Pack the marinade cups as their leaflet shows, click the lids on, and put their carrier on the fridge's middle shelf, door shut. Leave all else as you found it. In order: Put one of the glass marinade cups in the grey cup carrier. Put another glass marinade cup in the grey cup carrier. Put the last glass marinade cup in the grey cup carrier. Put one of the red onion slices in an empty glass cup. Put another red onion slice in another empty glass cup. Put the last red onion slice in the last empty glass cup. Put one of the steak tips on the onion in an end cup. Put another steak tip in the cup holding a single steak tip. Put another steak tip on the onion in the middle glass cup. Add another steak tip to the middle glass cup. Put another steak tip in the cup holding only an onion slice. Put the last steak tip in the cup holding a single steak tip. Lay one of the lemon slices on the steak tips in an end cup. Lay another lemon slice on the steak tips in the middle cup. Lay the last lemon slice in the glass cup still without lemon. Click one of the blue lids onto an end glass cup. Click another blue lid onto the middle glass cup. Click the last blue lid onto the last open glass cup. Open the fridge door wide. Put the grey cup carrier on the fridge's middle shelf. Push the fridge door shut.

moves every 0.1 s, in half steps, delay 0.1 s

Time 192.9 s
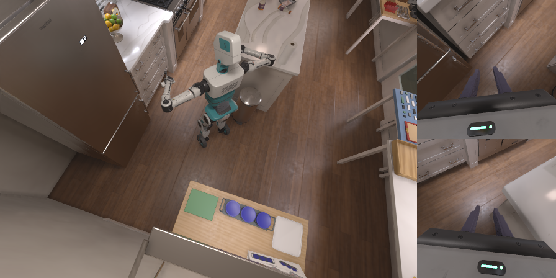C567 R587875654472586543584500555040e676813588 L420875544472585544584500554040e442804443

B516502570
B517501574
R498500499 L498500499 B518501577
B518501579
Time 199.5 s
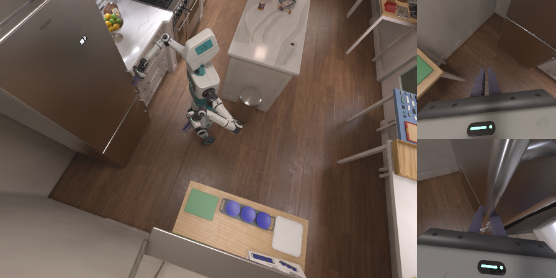C567 R338883549447573457437500577022e427807625 L476825399448583481451490587010e576803400

R524498488
R533498483500504500500
R546500478
R571500464501504498500
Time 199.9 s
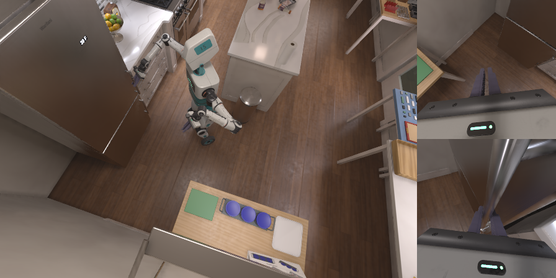C567 R339883549445572458439500579021e427807626 L475825399449584481451490587010e576804400

R593500452501506498500
R606500442501506498500
R595500444501506498500
R586500445501506498500
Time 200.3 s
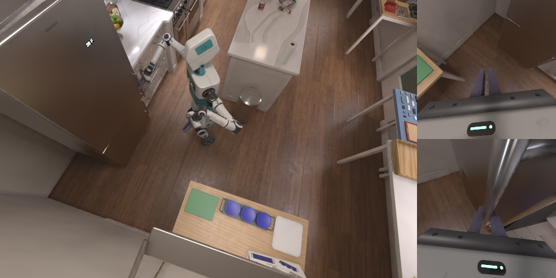C567 R356883541442572462445500583021e429809628 L476825399448583481451489587010e576804400

R587500441501506498500
R590500435500506500500
R588500433500506500500e458510444
R585500431501506498500e452508424
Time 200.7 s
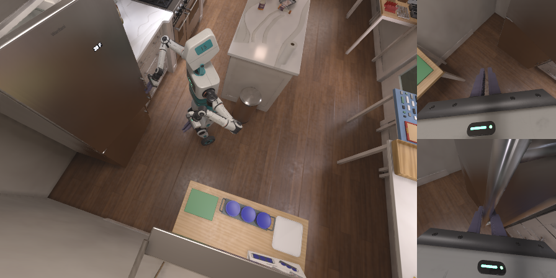C567 R374883529439572467452500588022e424811622 L476825399448583481451490587010e576803400

R582502428501506498500e449512408
R581502425501506498500
R579502424501506498500
R576502421500506500500
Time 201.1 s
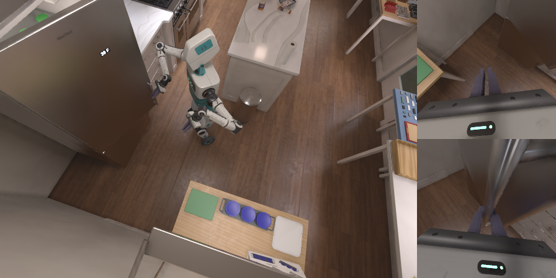C567 R392883514437573473460500592022e414814602 L476825399448583481451490587010e576803400

R572502421500506500500
R561502430501504498500
R546502446501504498528e499504413
R525502471e500492452
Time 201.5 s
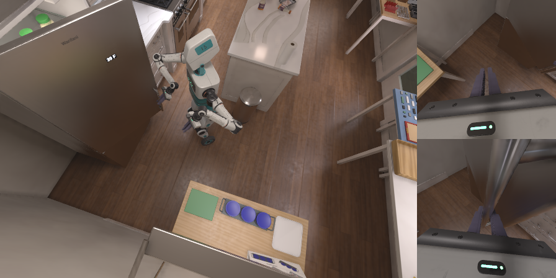C567 R407882497435572477467500594022e409820575 L476825399448583481451490587010e576803400

hold
hold
hold
hold
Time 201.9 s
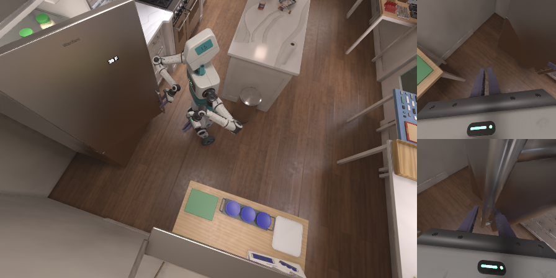C567 R410883494435573478468500595050e410819568 L476825399448583481451490587010e576803400

R502496501
R519478506e496466488
R538456513e497438475
R547440517501498498500e500424478 Le504498502
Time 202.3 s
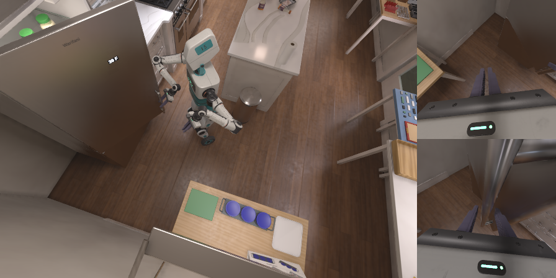C567 R412881495435573477467500594050e409816567 L476825399448583481451490587010e576804400

R549432523505498493500e504412484
R538424529511494485500e506414518
R528416531516490476500
R523412533519488471500
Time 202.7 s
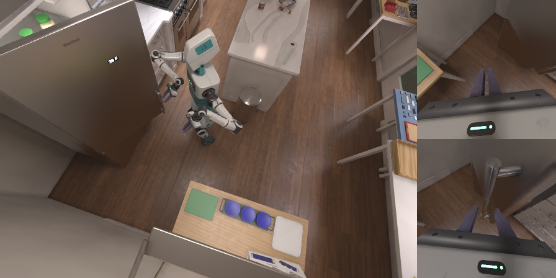C567 R421866499440577478464498593050e410799566 L476825399448583481451489587010e576803400

R520410536517486470460
R507414546513484473500
R490420556507482477500
R468438567495482485500
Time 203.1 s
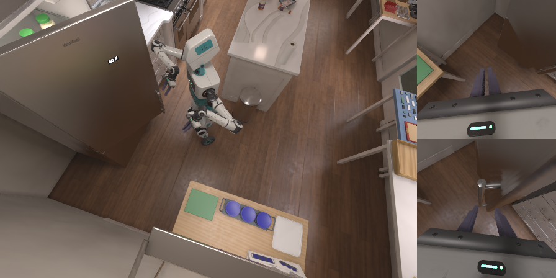C567 R425847508459590483454496589048e412788583 L476825399448583481451489587010e576803400

R450458573486482492500
R440472577483482495500
R439474574482482497500
R445478564485486500500
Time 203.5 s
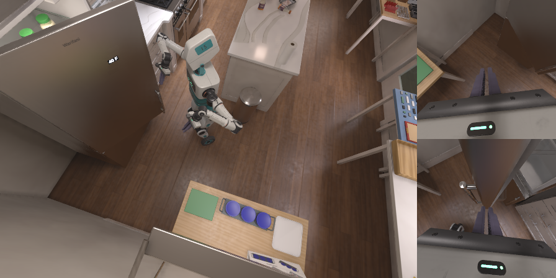C567 R417837521469591473443505582009e421795614 L476825399448583481451489587010e576803400

R458484550487488501500
R476492527
R492496510
hold
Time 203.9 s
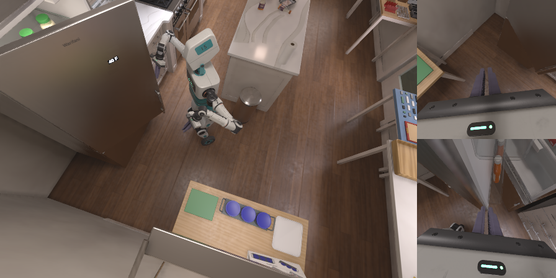C567 R407833534474587459435515574009e433802631 L476825399448583481451489587010e576803400

hold
hold
R478510491490496502500
R456522482480492507500
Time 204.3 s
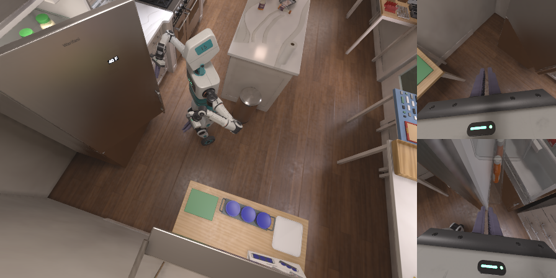C567 R407833535473587459435515575009e433802631 L476825399448583481451490587010e576803400

R441530480472490510500
R435530475469490513500
R438528468470490514500
R449524462474490511500
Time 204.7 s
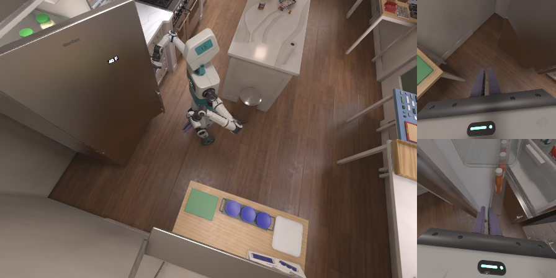C567 R395839530472576442429524566009e439807637 L476825399448583481451489587010e576803400

R477514456484494506500
R505504450492498503500e475498483
R527498440493494506500 Le497506497
R539500432492490508500
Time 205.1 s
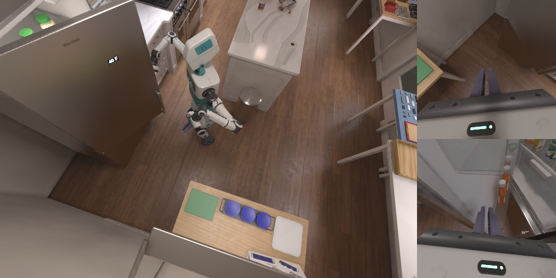C567 R389842520471567432424528559009e437809635 L476825399448583481451490587010e576803400

R547502429491486507500
R553500418486482507500
R552502411485482509500
R552500405485482509500e454512444
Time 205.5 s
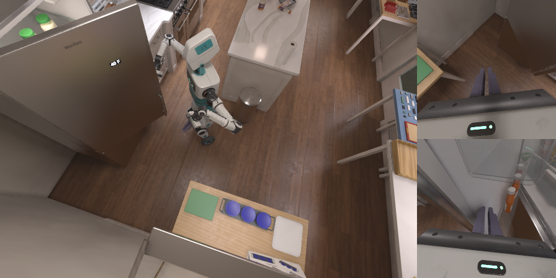C567 R399842505475560424417527549009e431811629 L476825399448583481451490587010e576804399

R550500400485482509500e450514434
R547498398485480511500
R545500397484480508500
R541500396484482508500
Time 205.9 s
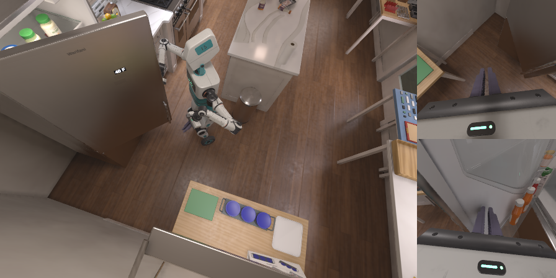C567 R410842483482550415409525534009e420815616 L476825399448583481451490587010e575804399

R535500395484482508500
R531500394484482508500
R525500393486488507500
R518500393491494507500
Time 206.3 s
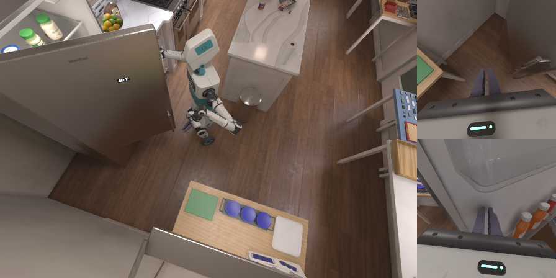C567 R418842460492538408404522517009e413823596 L476825399448583481451490587010e575804399

R512500392493498506500
R509500394496502505500
R506500392498504506500
R499500392498504506500
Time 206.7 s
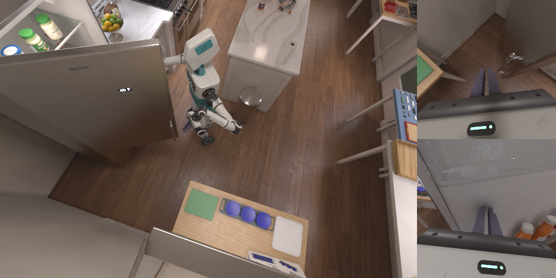C567 R422842436493533406403519513009e411830573 L476825399448583481451490587010e575804399

R492500393496504505500
R490500394496504505500
R486500392496502505500
R483500395497502507500 L496500498
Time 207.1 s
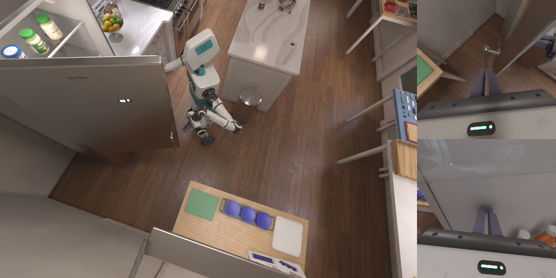C567 R422842412490530405402516515009e416831550 L476825399448583481451490587010e575804399

R481500410498504506500 L467498495500496500500
R483498437498504504500 L437496491500492500500
R490492494 L419498486
R499482549499502502500 L416498478
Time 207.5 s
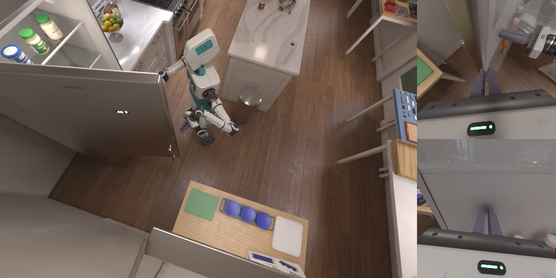C567 R419842392488528405402512516009e424826532 L469824398449584479449490585010e566805394

R503478586 L429498479
R504480601501504498517 L443500481499498502500
R495488606503508497500 L457500463494498508500
R486498607505510498500 L466498441491496518500
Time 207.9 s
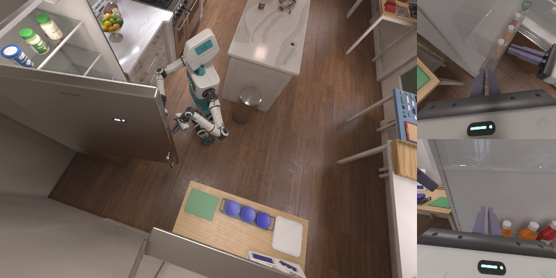C567 R420838408486528405402512518009e417829546 L453824393449584479448489585010e548808388

R476512605508516497500 L477498419487494525500
R466522603511520494500 L483500404483494530500
R457530599514522493500 L479502394483492532500
R450536599514524493500 L476504395483492532500
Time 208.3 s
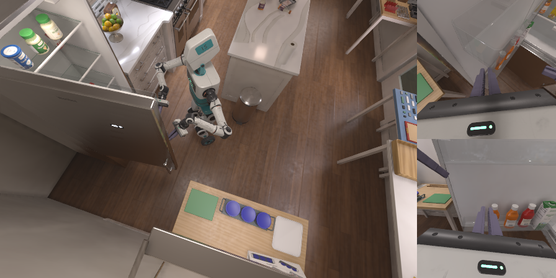C567 R415839431476533409405513529009e413832564 L448824377437571470447488584009e558807390

R452536601513526495500 L477498398481492531500
R456536601513526495500 L476496401479492530500
R454536600514526493500 L470498401479490530500
R452536601514526493500 L465500401479490530500
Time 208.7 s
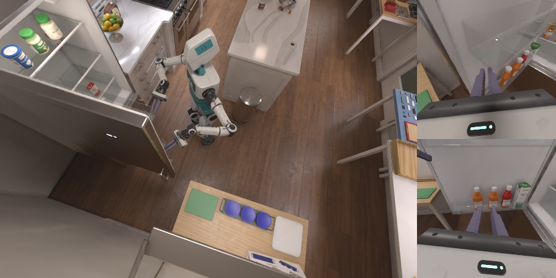C567 R405846453462542418413513548026e412833579 L442824354425551457445488583010e565804394

R453536602514526493500 L461500406480490527500
R455536603514526493500 L456500408483488521500
R455536603516526494500 L446500411487484516500
R455536603514524493500 L439498416493482512500
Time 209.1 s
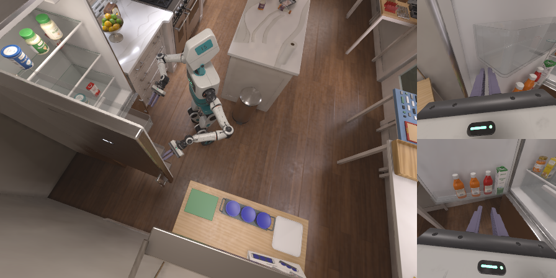C567 R396854474449551431424512564026e414832594 L434824333421529446441489580010e559808391

R454538600514524493500 L436500426497482507500e411532480
R455536603513526495500 L442498437495484507500e414526488
R458532602513526495500 L449494444495486507500
R458532602514526493500 L454500449496486505500
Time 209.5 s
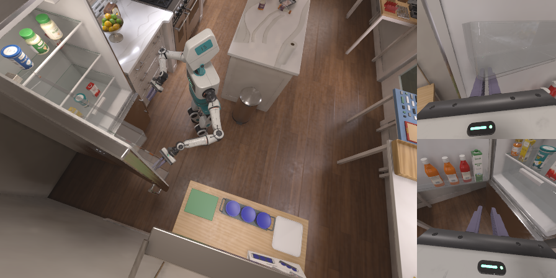C567 R386861497441560446438509578026e419830607 L421824317426521436433488573010e541815387

R461534601514526493500 L456498454496488505500
R459532598513524495500 L458498461496488505500
R465526585510520496500 L461496464496488505500
R472520567508516497500 L462496467496490505500
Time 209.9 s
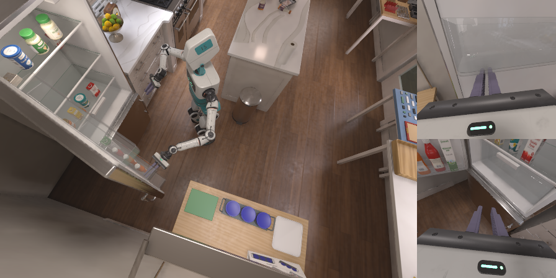C567 R377868519435567464454503589026e424827618 L411825307431517429427488568010e525820387

R487512538505510498500 L465498468498490504500
L469498474498492504500
R500500500 L472498480497492503500
L475498481497492503500
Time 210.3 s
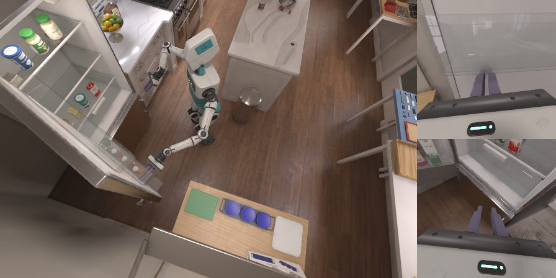C567 R373871528434570472461500592026e426826622 L404825300436513425423488563010e511822390

L476498484498494504500
L481498483499494502500
L480498485497494501500
L484500491497496501500
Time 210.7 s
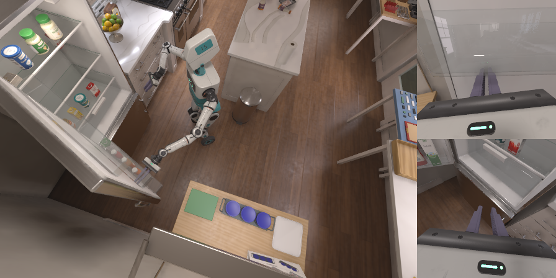C567 R373871528434570472462500592026e426826621 L399824296439511421421488560010e500821394

L502498512
L524496531
L539494547e585522468
L548494563e595510468
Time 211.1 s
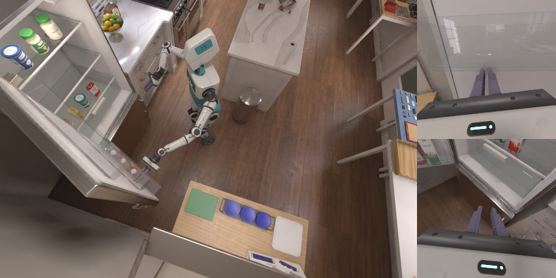C567 R373871528434570472461500592026e426826621 L399824299441510420420488558010e501823394

L552498578501502498516
L552504589503504497500
L545512595505506493500
L535524599505508489500
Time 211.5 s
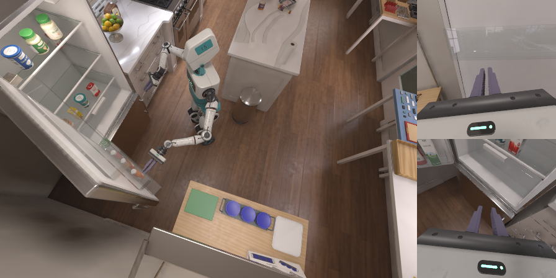C567 R373871528434570472461500592026e426826621 L410823315440511421420488559010e522825388

L525534601508512486500
L514544601509514484500
L508550601509516482500
L505554602510518480500
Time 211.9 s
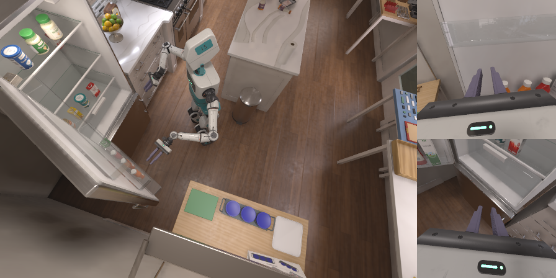C567 R373871528434570472461500592026e426826621 L415829337435520427424493565026e534823387

L504554601510518480500
L504556601510518480500e504492500
L503552592511516483500
L504530554506510490500
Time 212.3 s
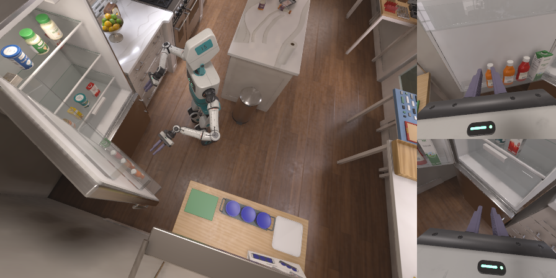C567 R373871528434570472461500592026e426826621 L416841359430534438433498574026e537822387

L501512518
L499502502501500498500
hold
hold
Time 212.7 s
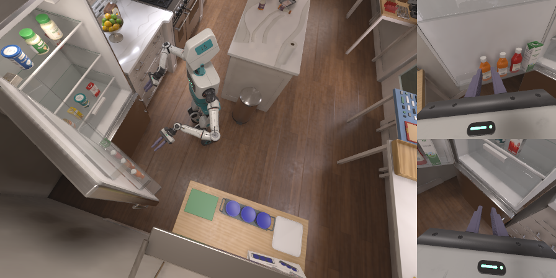C567 R373871528434570472461500592026e426826621 L417845366429539441436499577026e537822387

L502522542506508492500
L503544586509514484500
L504552601509516482500
L504554599509518482500
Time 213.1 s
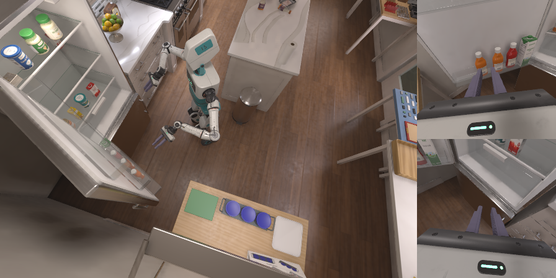C567 R373871528434570472461500592026e426826621 L417849375429545447440499580026e536823387

L506554600510518480500
L506552600510516480500
L505552602510516480500e464514503
L504550599509518482500
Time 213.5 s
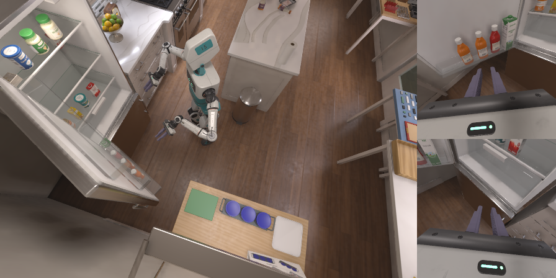C567 R373871528434570472462500592026e426826621 L418861397430559459451501587026e531827388

L504542584509516484500
L506534565507512488500
L504518536505506493500
L501506513
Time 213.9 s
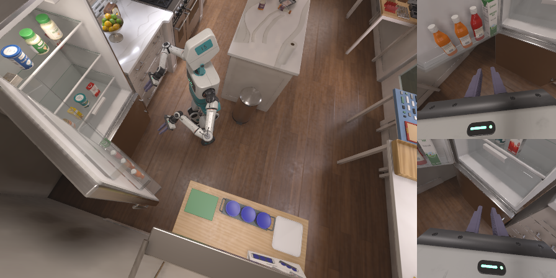C567 R373871528434570472462500592026e426826621 L419870415433569471461501592026e524830390

hold
hold
hold
B499500503
B498500509
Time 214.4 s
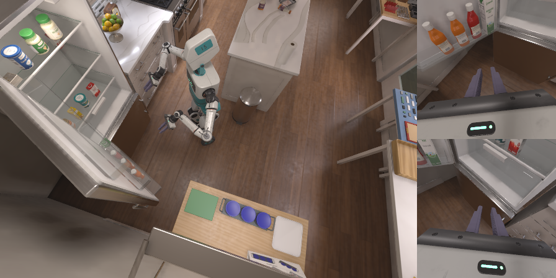C567 R373871528434570472461500592026e426826621 L419871417434570472461500592026e523831390

B496500515
B495500522
L501500498 B493500528
R501500498 B492500534
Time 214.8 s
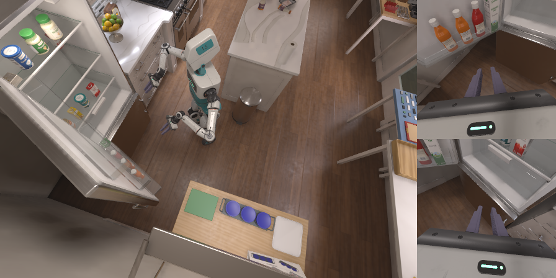C567 R375871522435570469458500591026e424826618 L425871413435570469458500591026e530831391

B490500539
B489499545
L503500499 B488499550
B487499555
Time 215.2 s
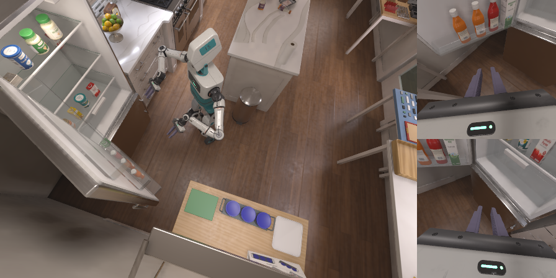C567 R380871506439570462447500585026e417826607 L443871404439570462447500585026e550831394

R499500497 B485499560
B484499564
B484499568
B483499572
